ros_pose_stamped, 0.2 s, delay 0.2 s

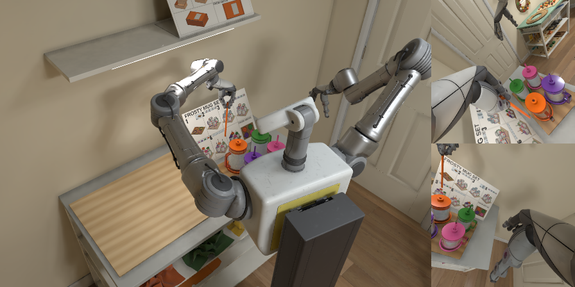R 490 -465 386, 0 0 -100, 100 0 0, 104, tips 9 -10 133, 25 112 135, 7 113 135, -11 113 131. L 691 -106 379, 0 -3 -100, 8 100 -3, 0, tips 17 -42 135, 26 -57 136, 7 -53 136, -11 -45 67. Base. Camera -547 536 1320, 69 -33 -64, -42 -91 1
right_pose: {position: {x: 0.4895, y: -0.4649, z: 0.3860}, orientation: {x: -0.707, y: -0.707, z: 0.000, w: 0.002}}
right_gripper: {position: 0.1037}
right_thumb: {thumb_x: 0.0088, thumb_y: -0.0099, thumb_z: 0.1331}
right_index: {index_x: 0.0249, index_y: 0.1122, index_z: 0.1349}
right_middle: {middle_x: 0.0065, middle_y: 0.1127, middle_z: 0.1353}
right_ring: {ring_x: -0.0114, ring_y: 0.1131, ring_z: 0.1313}
left_pose: {position: {x: 0.6913, y: -0.1062, z: 0.3792}, orientation: {x: 0.042, y: 0.999, z: -0.017, w: 0.000}}
left_gripper: {position: 0.0000}
left_thumb: {thumb_x: 0.0170, thumb_y: -0.0415, thumb_z: 0.1346}
left_index: {index_x: 0.0258, index_y: -0.0566, index_z: 0.1359}
left_middle: {middle_x: 0.0071, middle_y: -0.0535, middle_z: 0.1357}
left_ring: {ring_x: -0.0106, ring_y: -0.0445, ring_z: 0.0665}
base: {forward: 0.0000, left: 0.0000, turn_left: 0.000}

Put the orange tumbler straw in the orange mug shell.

right_pose: {position: {x: 0.4892, y: -0.4651, z: 0.3861}, orientation: {x: -0.707, y: -0.707, z: 0.000, w: 0.001}}
left_pose: {position: {x: 0.6593, y: -0.1313, z: 0.3784}, orientation: {x: 0.042, y: 0.999, z: -0.017, w: 0.000}}
left_thumb: {thumb_x: 0.0177, thumb_y: -0.0460, thumb_z: 0.1331}
left_index: {index_x: 0.0249, index_y: -0.0534, index_z: 0.1348}
left_middle: {middle_x: 0.0071, middle_y: -0.0523, middle_z: 0.1352}
left_ring: {ring_x: -0.0106, ring_y: -0.0441, ring_z: 0.0672}
